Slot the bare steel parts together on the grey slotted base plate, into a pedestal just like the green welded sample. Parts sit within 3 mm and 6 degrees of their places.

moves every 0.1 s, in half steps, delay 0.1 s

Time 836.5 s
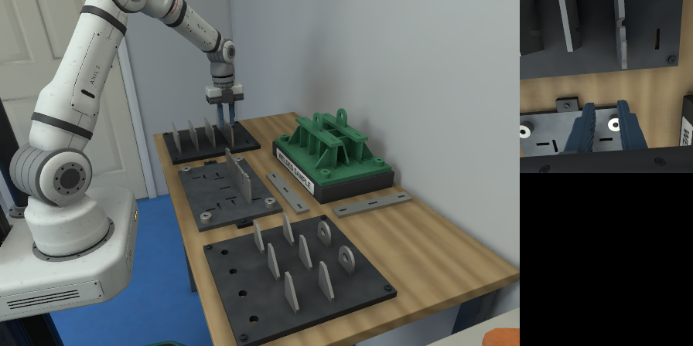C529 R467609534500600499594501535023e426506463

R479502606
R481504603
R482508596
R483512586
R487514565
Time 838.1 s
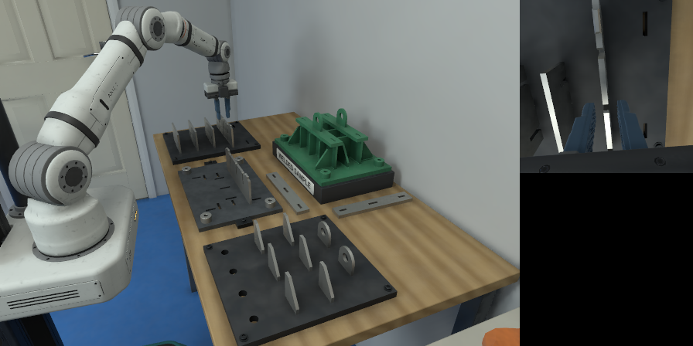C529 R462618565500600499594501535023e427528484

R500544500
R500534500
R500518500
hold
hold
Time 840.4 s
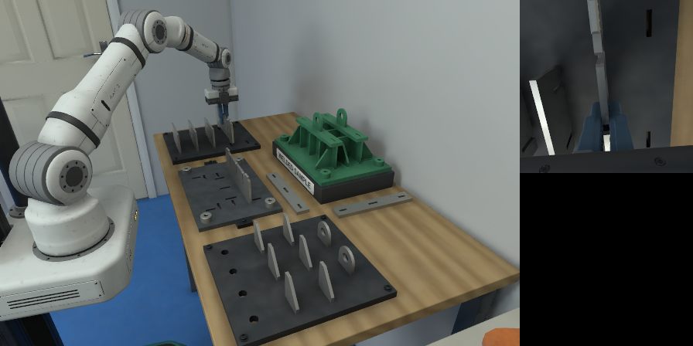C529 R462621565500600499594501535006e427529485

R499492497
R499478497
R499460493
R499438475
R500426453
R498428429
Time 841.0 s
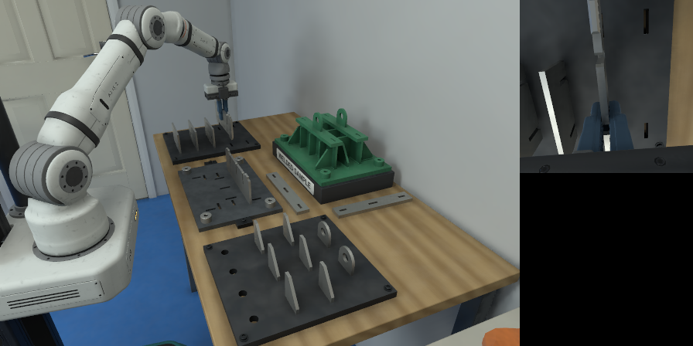C529 R462613562500600499594500535006e426521480

R497440413
R497456400
R499464392
R497474386
R498480385
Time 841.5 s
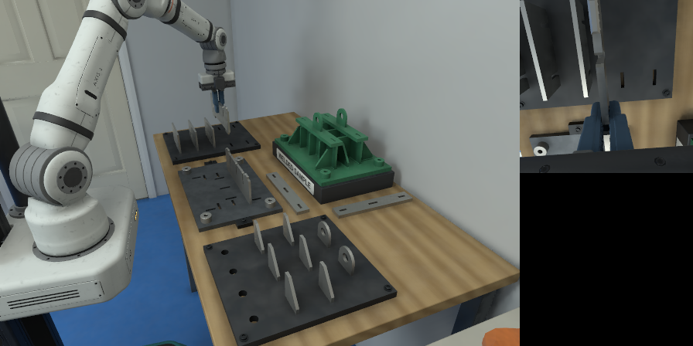C529 R461601535500600500594500535006e422502460

R497486384
R497490382
R497492382
R497496382
R498500385
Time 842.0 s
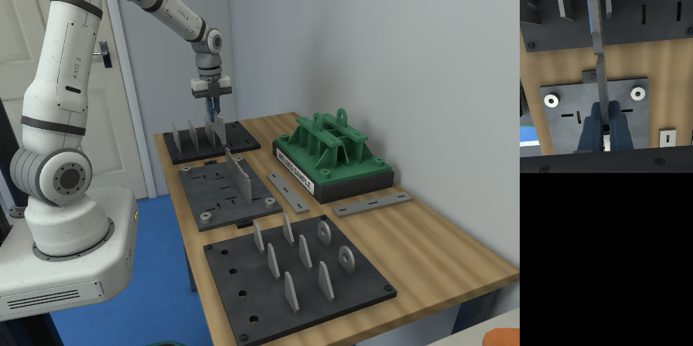C529 R461599508500600500594500535006e416491440

R498506389
R498514394
R498522398
R498534407
R499546419
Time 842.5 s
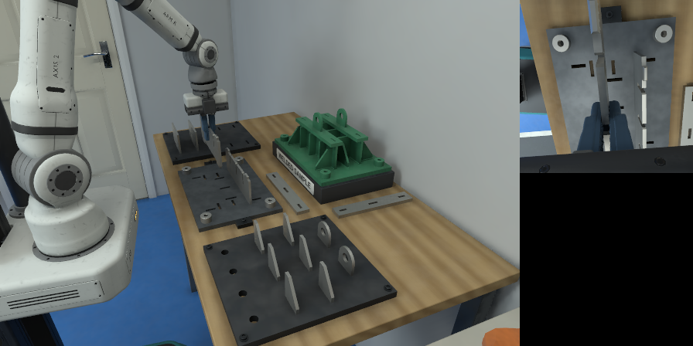C529 R460605478500600500594500535006e412486426

R499562436
R500568455
R499558475
R498540490
R497518496
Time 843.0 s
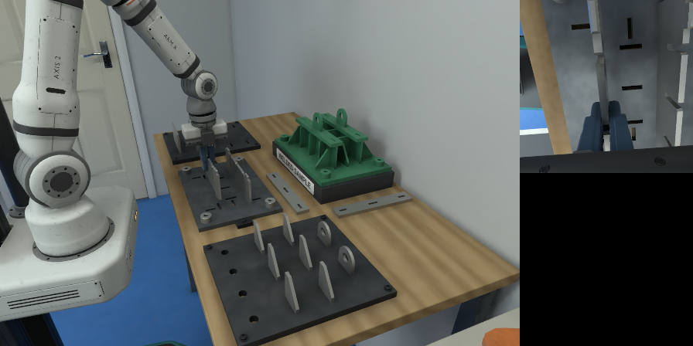C529 R460620468499600500594501535006e418488430

R498504499
hold
hold
R502496501
R503498499
R501502498
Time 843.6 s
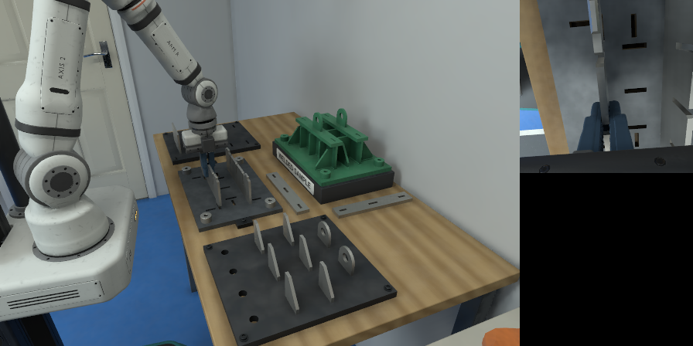C529 R460622468499600500594501535006e419489430

R500504500
R500504500
R500504500
R498506499
R500506500
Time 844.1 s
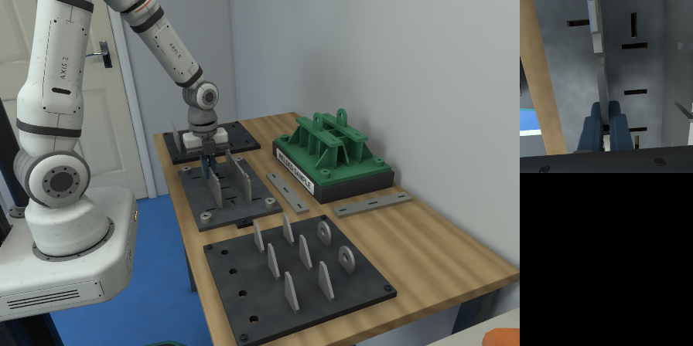C529 R460624468499600500594501535006e420489432

R500504500
R500504500
R500504500
hold
hold
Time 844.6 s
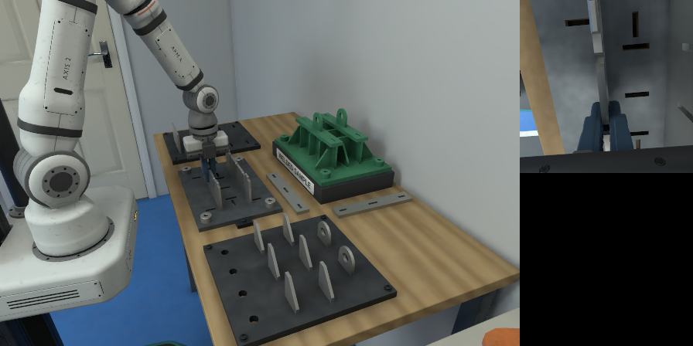C529 R460626468499600500594501535006e422490433

R500496500
hold
hold
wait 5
R500500500500500500514
hold
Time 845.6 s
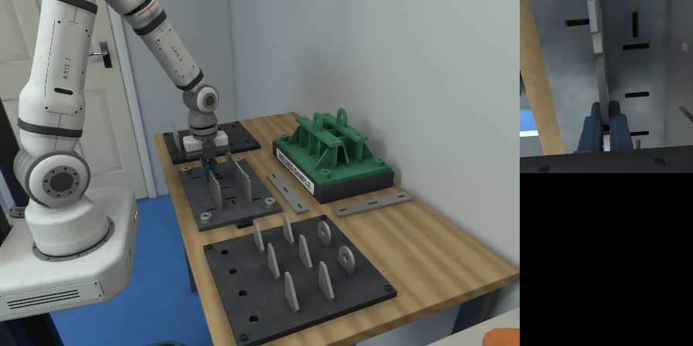C529 R460626468499600500594501535006e421490433

hold
hold
R498496499
R498484499
R500468500
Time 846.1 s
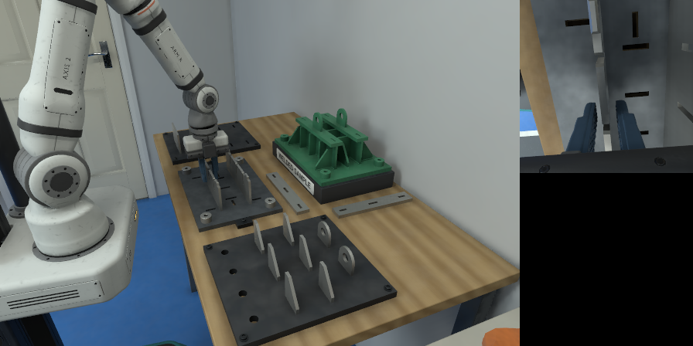C529 R460624468499600500594501535020e421489432

R498448504
R494436512500500500503
R476444542
R464460571
R454478591
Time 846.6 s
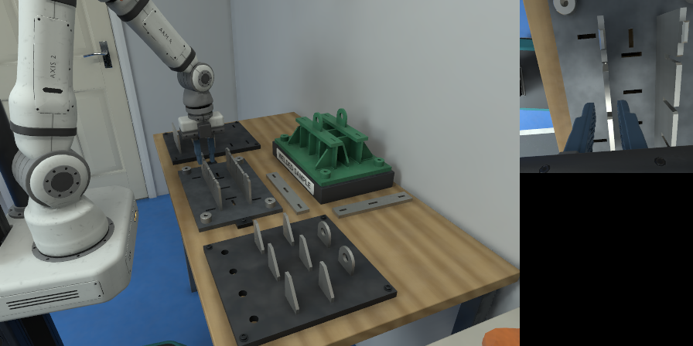C529 R456612476500600500594500535023e412486428

R450486598
R446492601
R446496605
R446498605
R445500607
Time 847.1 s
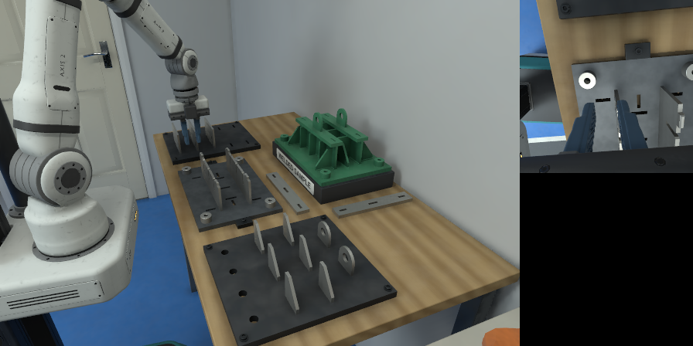C529 R441609504500600499594500535023e410489440

R445500604
R445502604
R448502602
R450506598
R453508593
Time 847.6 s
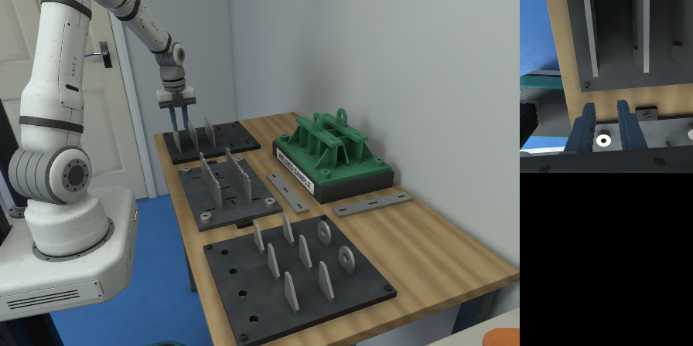C529 R429610528500600499594500535023e408496456

R458512582
R469516561
R481518537
R491510518
hold
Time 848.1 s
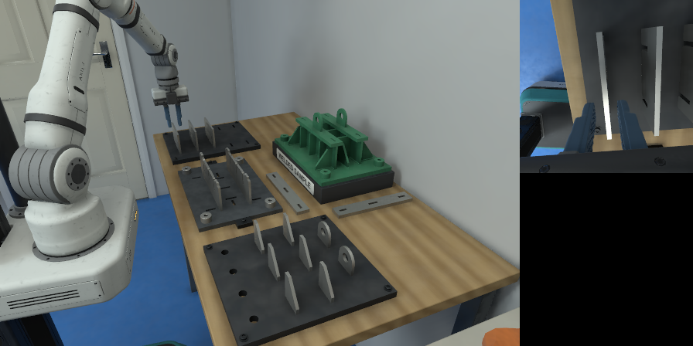C529 R422613541500600499594500535023e406502466

hold
hold
hold
R501514498
R501528498
R501542498
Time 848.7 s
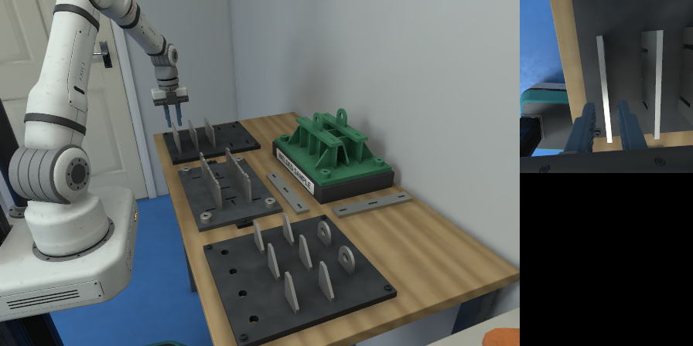C529 R422616541500600499594500535023e407503467

R500546500
R498542499
R498534499
R500520500
hold
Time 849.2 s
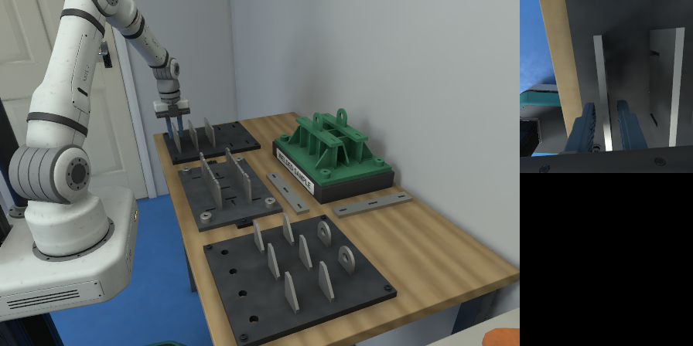C529 R422625541500600499594500535023e407507471

hold
R500498500500500500477
hold
hold
hold
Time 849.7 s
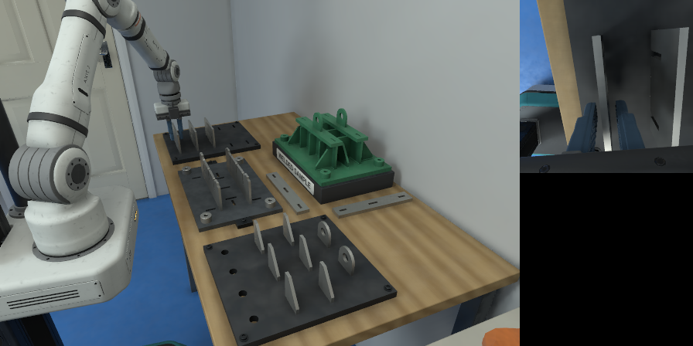C529 R422625541500600499594500535011e407507471

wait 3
R500496500
R500494500
R500488500
R500482500
R500478500
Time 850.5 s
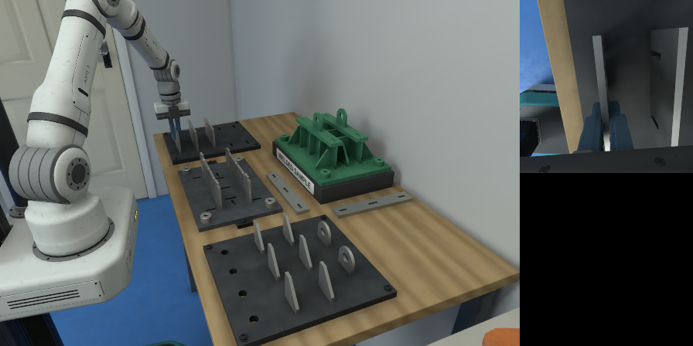C529 R422624541500600499594501535006e407506471

R500480500
R500484500
hold
hold
hold
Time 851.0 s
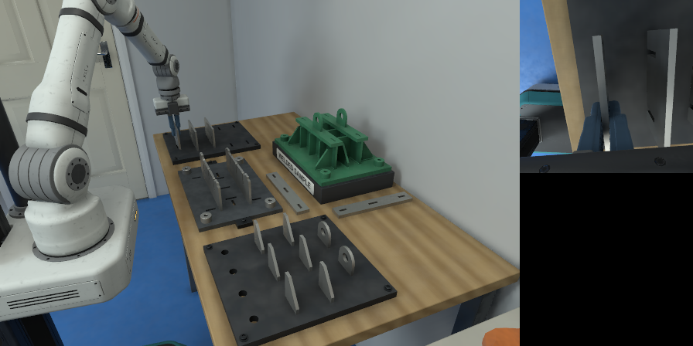C529 R422621541500600499594500535006e407505470

R499480497
R504462493500504500500
R514438478502518501500
R527430460500532500500
R542432440500546500500
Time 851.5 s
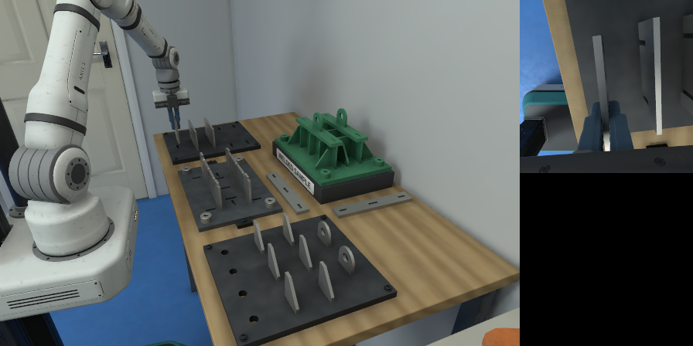C529 R426609536500600499598500520006e407500462

R552444425500558500500
R560460414500568500500
R563470407500572500500
R564478405500574500500
R567482404500576500500
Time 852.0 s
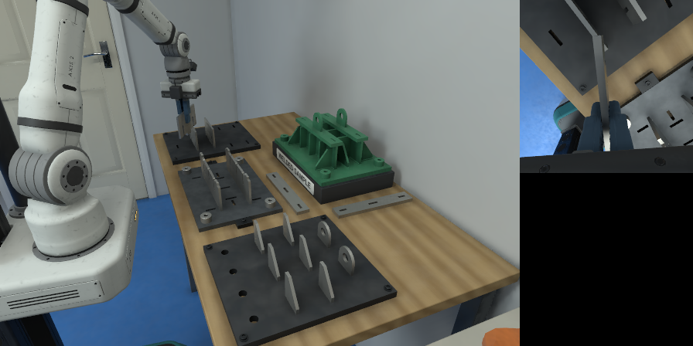C529 R440601516499600500594500465006e410491444

R568486402500578500500
R568488402498576499500
R564488405498574499500
R561490412500570500500
R547508430500556500500
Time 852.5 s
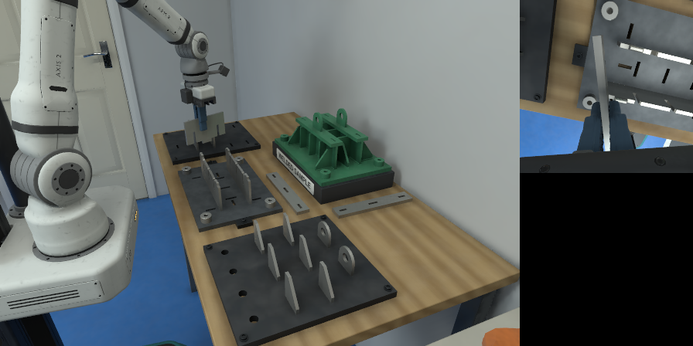C529 R458598490499600500548501412006e411487430

R534530450498540499500
R520542474498522499500
R508538488
R502522496500502500500
hold
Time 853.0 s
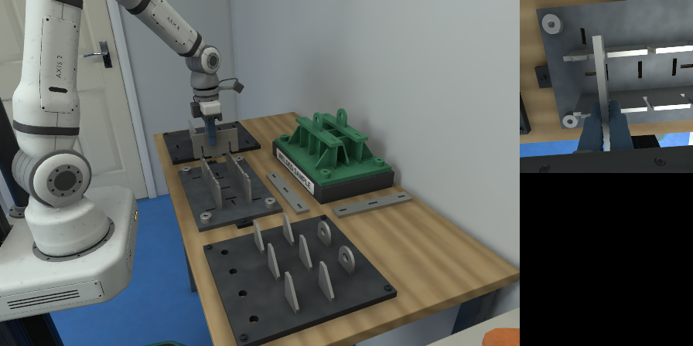C529 R461607484499600500535500406006e415488431

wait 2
R500498500
R502502501
R503506499
R501510498
R498516499
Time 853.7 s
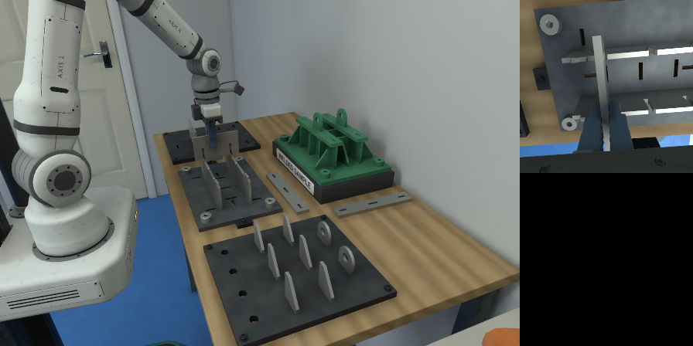C529 R462608484499600500535500406006e416488432

R498522499
R500530500
R500536500
R500540500
R500538500
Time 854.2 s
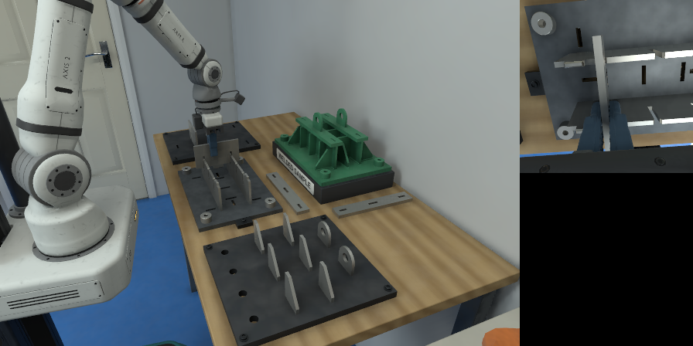C529 R462616484499600500535500406006e420491437

R500532500
R500524500
R498518499
R500514500
R500512500
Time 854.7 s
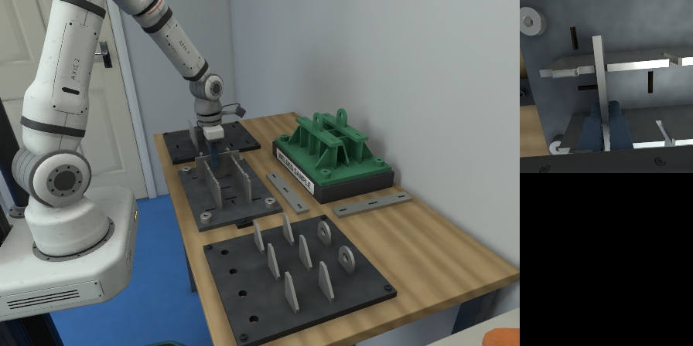C529 R462624484499600500535500406006e423493441

R500510500
R500506500
hold
hold
R500498500
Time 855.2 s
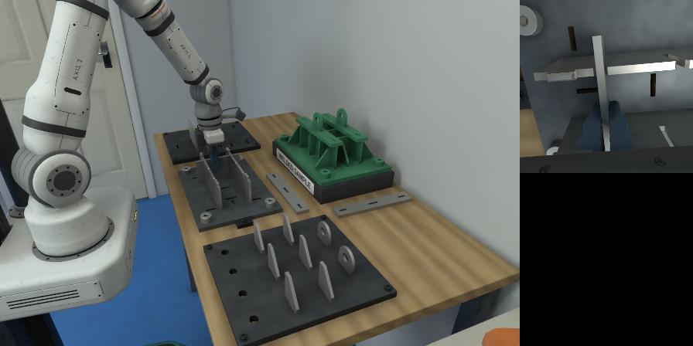C529 R462626484499600500535500406006e424494442

hold
hold
hold
R500500500500500500514
hold
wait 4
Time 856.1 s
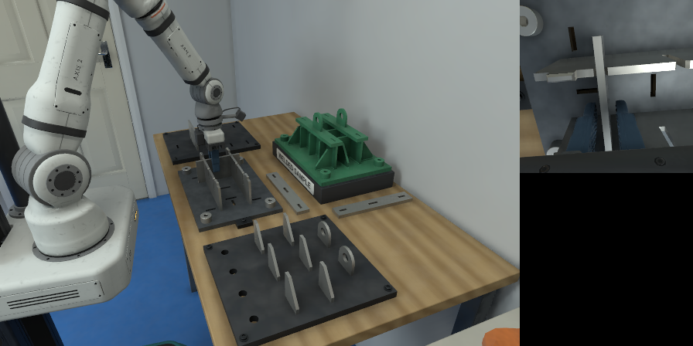C529 R462626484499600500535500406020e424494442

R500494500
R498480499
R500464500
R499448502500498500500
R498444517500490500503
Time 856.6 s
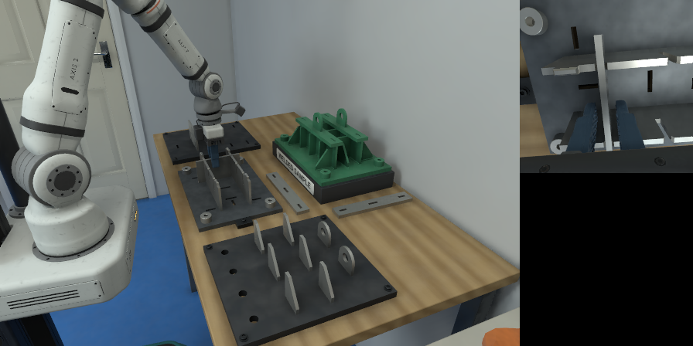C529 R462619485499600500535500406020e421491438

R492454547500468500500
R485470578500448500500
R484482597500436500500
R482488605500430500500
R482492610500426500500
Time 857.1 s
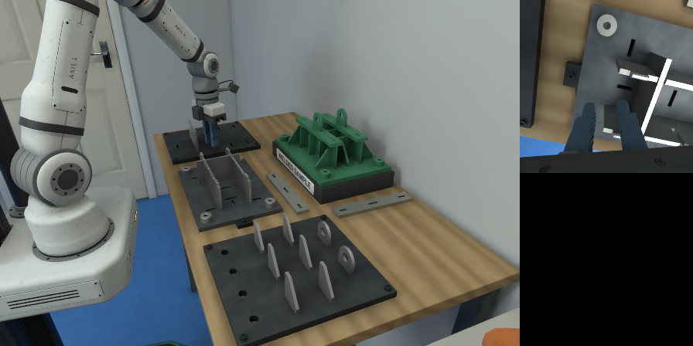C529 R458611507500600499577500436023e419493445

R480494613500424500500
R480494613500424500500
R479494611502426501500
R480496609502428501500
R482500605502430501500
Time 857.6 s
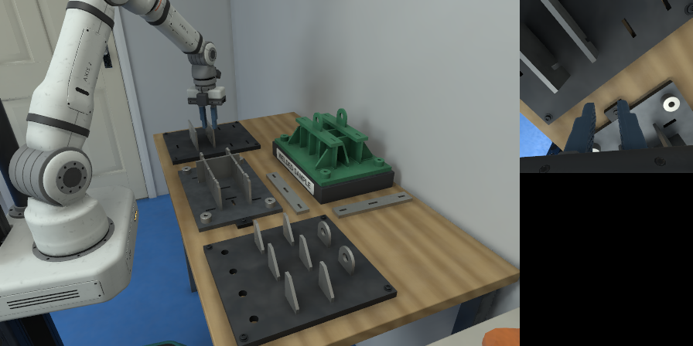C529 R453610535500600499600500497023e420502461

R485504600500434500500
R485508587501442498500
R489514562503458499500
R493514535502476501500
R498510513
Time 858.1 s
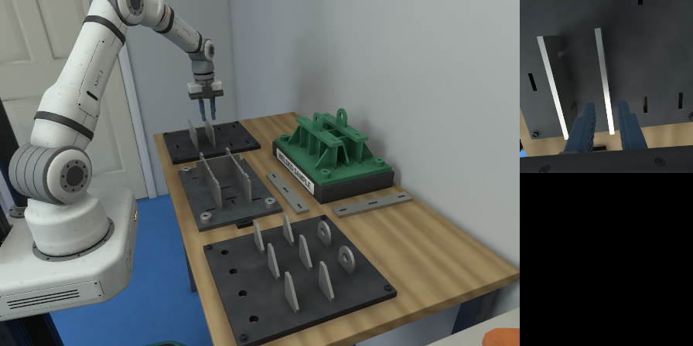C529 R450613552500600499594501535023e420513474

R500502504
hold
hold
R500514500
R498528499
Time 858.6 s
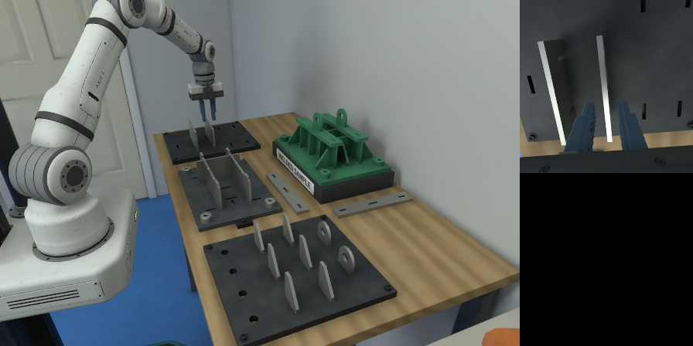C529 R450614552500600499594501534023e420513475

R498542499
R500546500
R502542501501500498500
R500534500
R500518500
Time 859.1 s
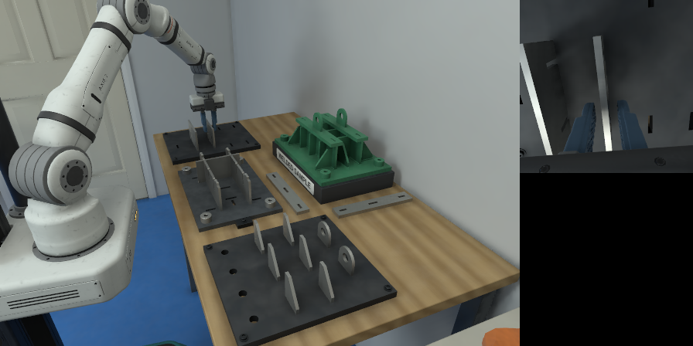C529 R450625552500600499594500534023e421517478

hold
hold
R500500500500500500477
hold
hold
hold
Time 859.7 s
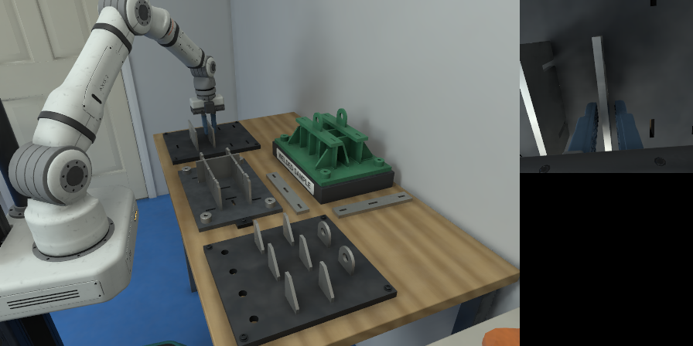C529 R450625552500600499594500534006e421517478

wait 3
R500496500
R500494500
R500488500
R500482500
R500478500
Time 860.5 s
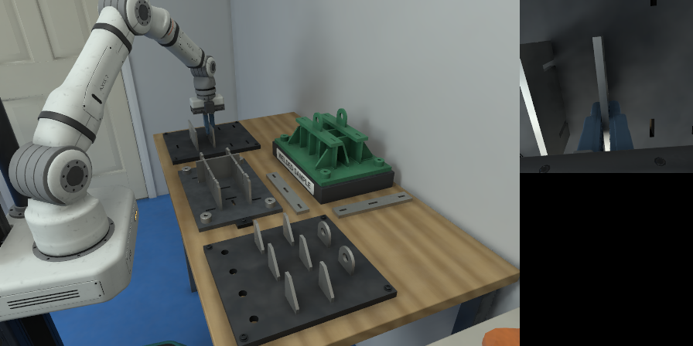C529 R450624552500600499594500534006e421517478

R500478500
R500484500
hold
R498494499
hold
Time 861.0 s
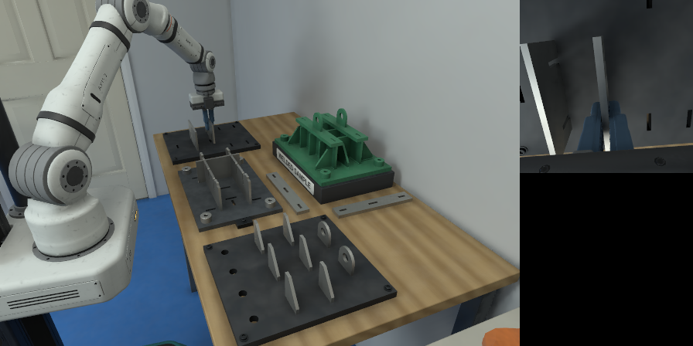C529 R450621552500600499594500534006e421516477

R499494497
R501484494500502500500
R505470487502508501500
R508454462502520501500
R512448437500534500500
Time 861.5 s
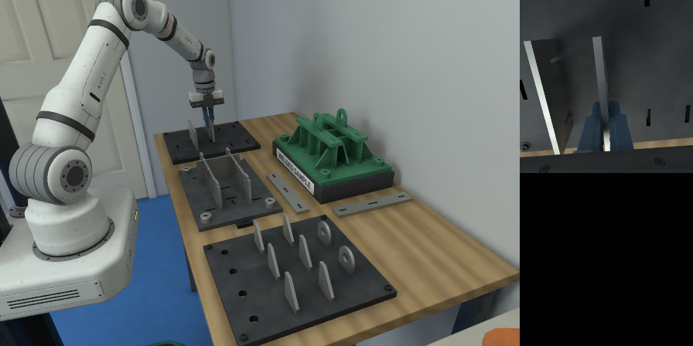C529 R451616549500600500596500528006e420512473

R516450416500544500500
R519456406500552500500
R520462400499556502500
R521466396499556502500
R522470395500558500500
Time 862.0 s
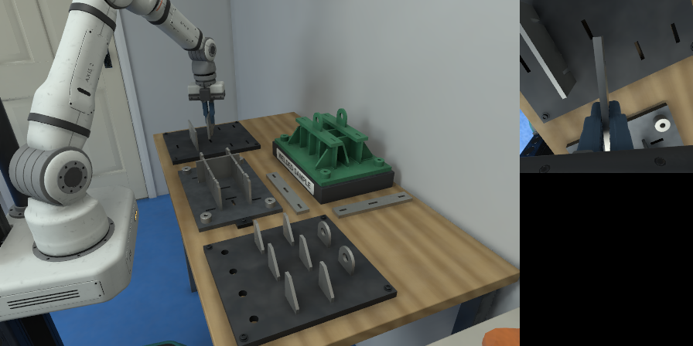C529 R456606525500600500599500483006e419498455

R522472392500560500500
R522474390500560500500
R522476390499560502500
R522478392497560501500
R521482394498558499500
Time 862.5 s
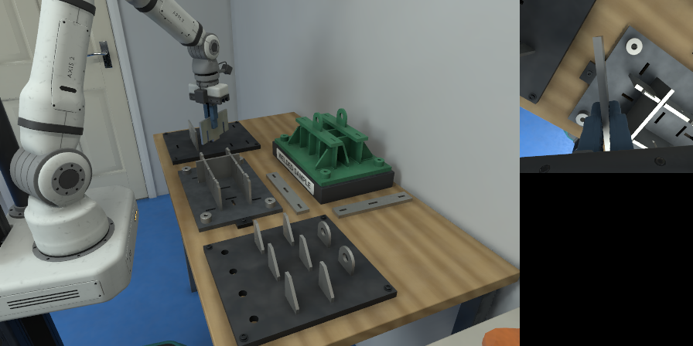C529 R461600497499600500576501435006e415489436

R521490398498556499500
R521498401500554500500
R520514412500550500500
R517528423500542500500
R509536451498526499500
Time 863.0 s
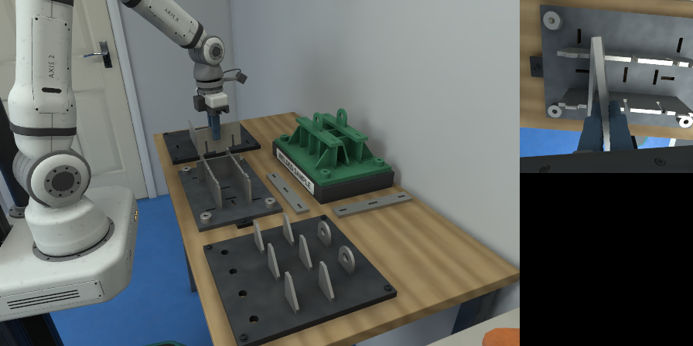C529 R466601475499600500543500410006e412486424

R506532476498512499500
R501520494500504500500
R501506498
R500498500500500500500
R500496500
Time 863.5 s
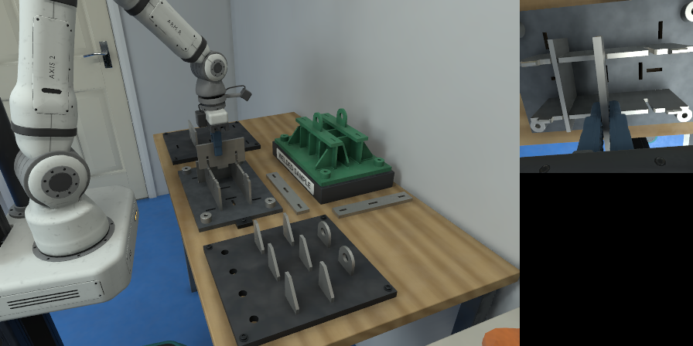C529 R467607470499600500535500406006e414486425

hold
hold
R500500500
R500502500
R500506500
R500510500
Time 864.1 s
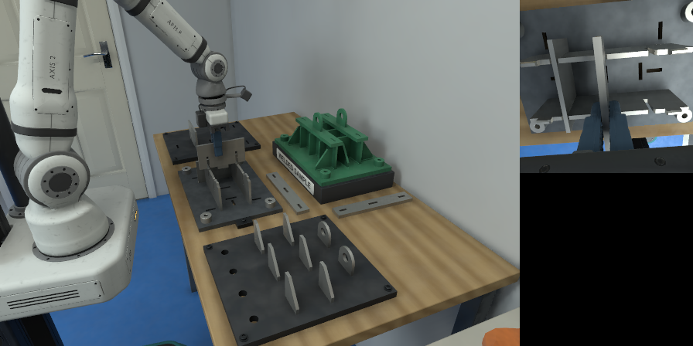C529 R467608471499600500535500406006e415487426

R500516500
R500522500
R500530500
R500536500
R500540500
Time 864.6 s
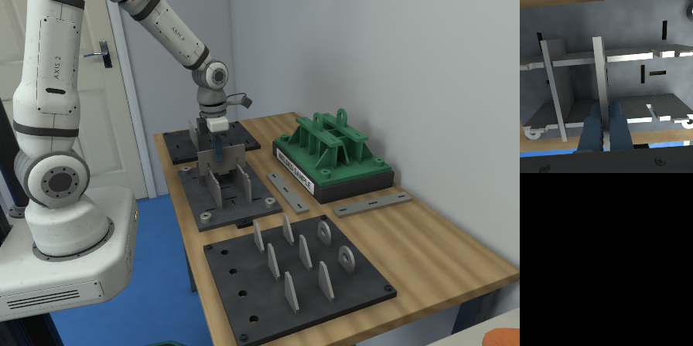C529 R467615471499600500535500406006e419488429

R498538499
R500530500
R500524500
R498518499
R498516499
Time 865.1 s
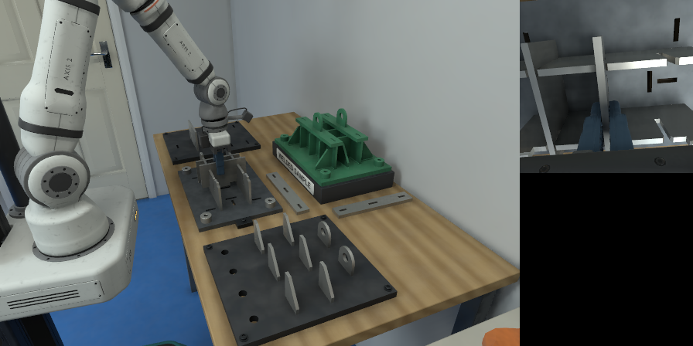C529 R467623471499600500535500406006e424491433

R500512500
R500510500
R500506500
hold
hold
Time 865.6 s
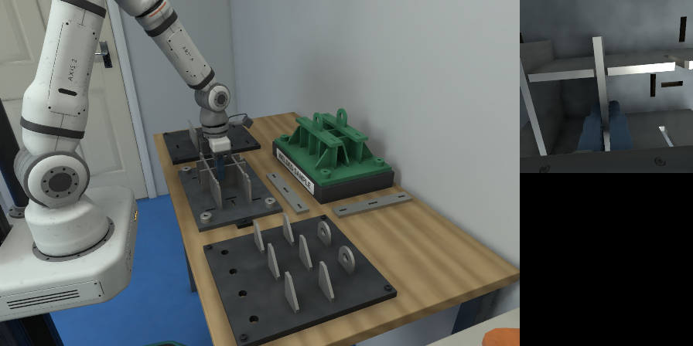C529 R467626471499600500535500406006e425492435

R500498500
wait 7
R500500500500500500514
hold
hold
hold
hold
hold
